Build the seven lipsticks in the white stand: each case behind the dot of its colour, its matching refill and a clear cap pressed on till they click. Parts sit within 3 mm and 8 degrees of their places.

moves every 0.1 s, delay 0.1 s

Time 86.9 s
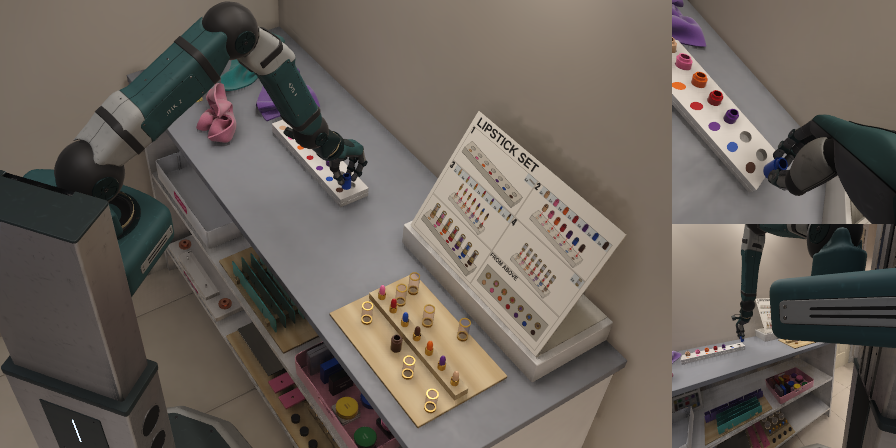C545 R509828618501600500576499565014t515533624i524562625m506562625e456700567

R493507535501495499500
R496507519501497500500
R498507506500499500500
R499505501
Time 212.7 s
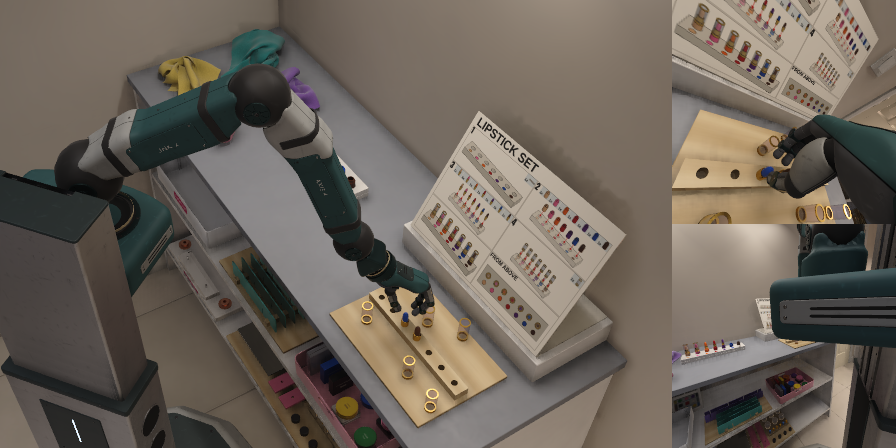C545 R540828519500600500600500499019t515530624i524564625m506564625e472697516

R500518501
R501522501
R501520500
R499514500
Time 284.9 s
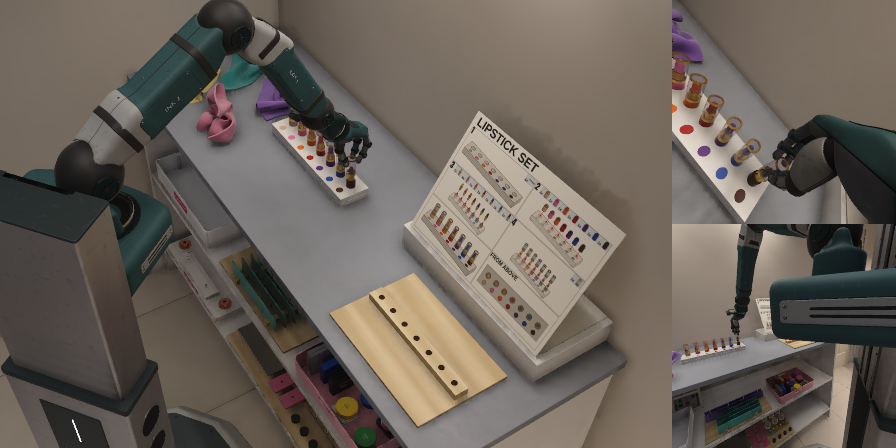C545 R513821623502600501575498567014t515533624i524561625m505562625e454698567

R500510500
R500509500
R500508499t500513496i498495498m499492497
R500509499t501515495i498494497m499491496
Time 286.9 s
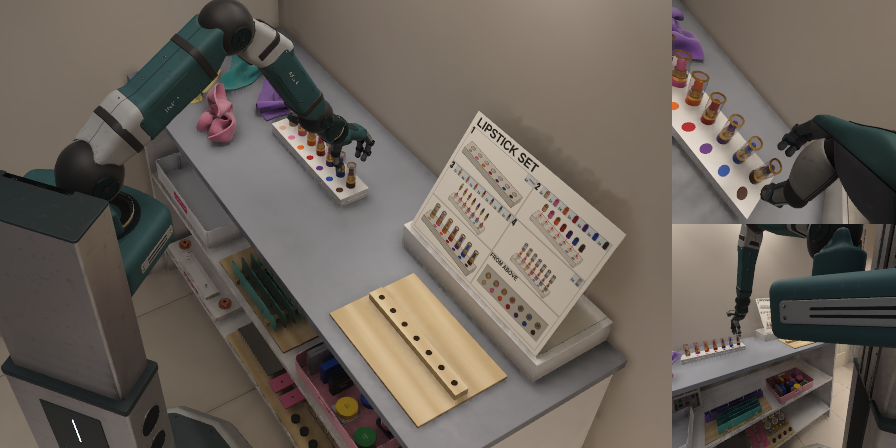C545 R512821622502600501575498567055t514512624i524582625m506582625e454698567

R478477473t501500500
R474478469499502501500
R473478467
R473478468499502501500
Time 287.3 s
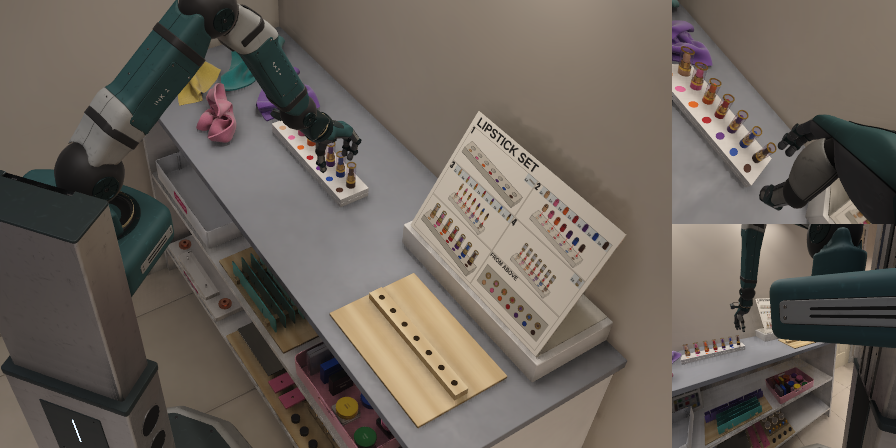C545 R502811611501600501576498565056t515511624i524582625m506583625e449685561

R474479469499502501500
R479483474
R484488480499501501500
R490494487
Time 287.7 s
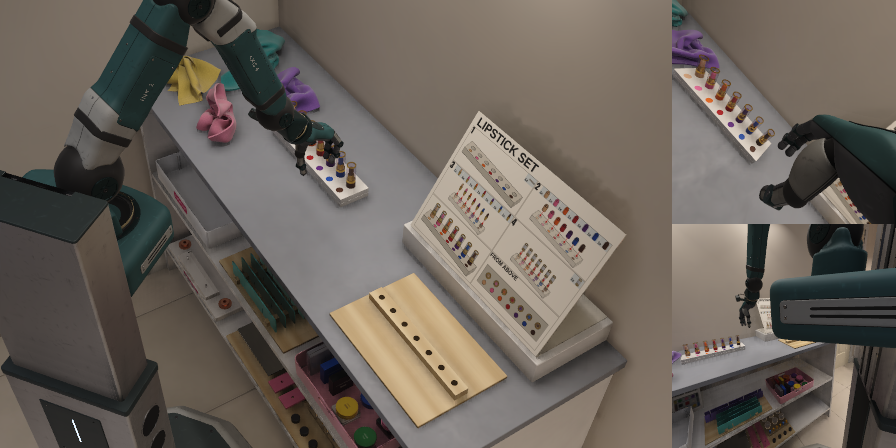C545 R492803599501600500577499564056t515512624i524582625m506583625e441674553

R494497492500501501500
hold
hold
hold
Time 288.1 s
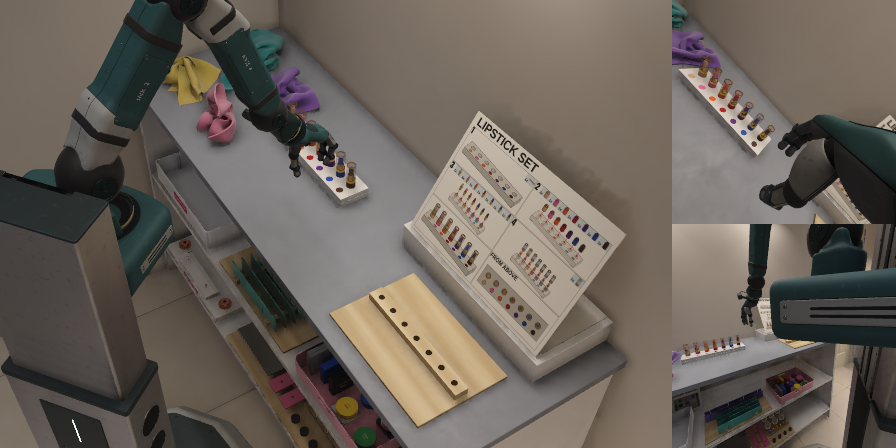C545 R490802596500600500578500563056t515512624i524582625m506583625e439671550

hold
hold
hold
hold
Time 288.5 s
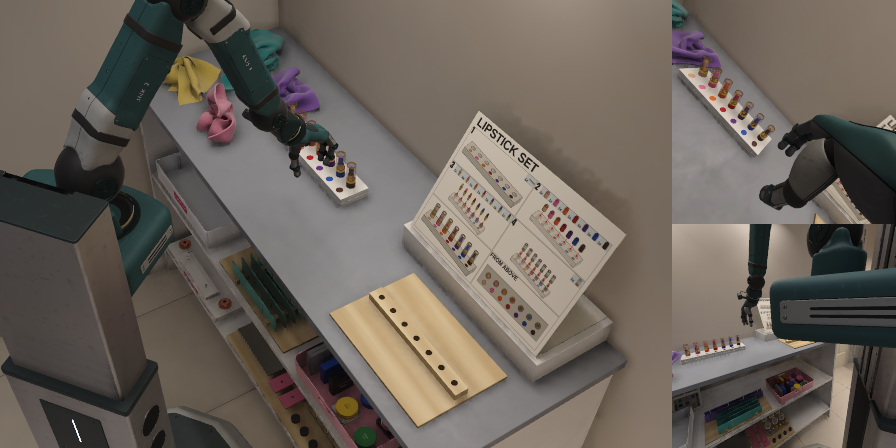C545 R490802596500600500578500563056t515512624i524582625m506583625e439671550

hold
hold
hold
hold
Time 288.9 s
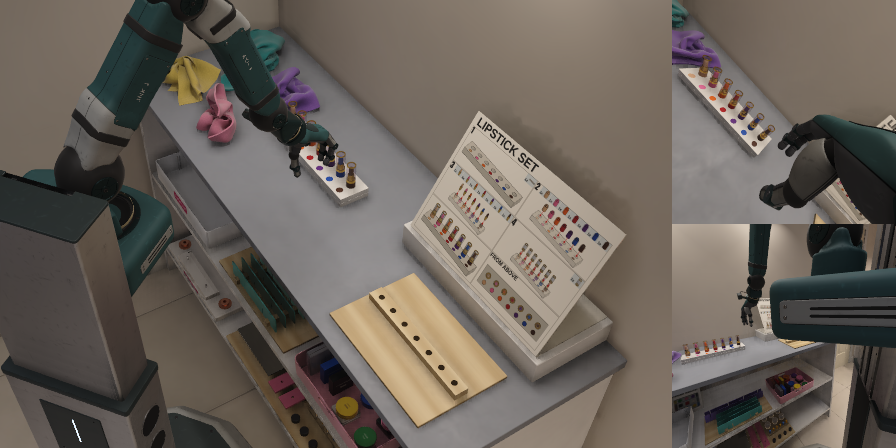C545 R490802597500600500578500563056t515512624i524582625m506583625e439671550

done
